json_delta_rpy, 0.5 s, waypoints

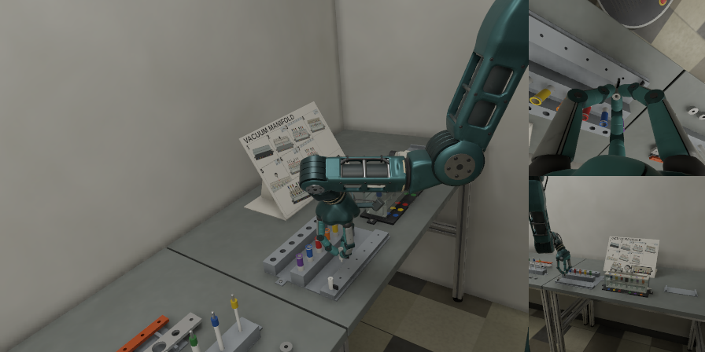R 302 254 89, -1 1 -100, -46 89 1, 6, tips 0 -12 152, 10 6 152, -9 5 152. Base. Camera -405 653 674, 86 -29 -41, -38 -91 -15

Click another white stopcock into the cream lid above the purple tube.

{"arm": {"position": {"x": 99.4, "y": -146.6, "z": 66.0}, "rotation": {"roll": -0.2, "pitch": 0.0, "yaw": -10.3}, "grip": 0.00, "thumb": {"thumb_x": 0.0, "thumb_y": 12.7, "thumb_z": -6.4}, "index": {"index_x": -13.0, "index_y": -9.0, "index_z": -9.0}, "middle": {"middle_x": 14.0, "middle_y": -10.0, "middle_z": -10.0}}, "base": {"forward": -0.2, "left": 0.0, "turn_left": 0.0}}
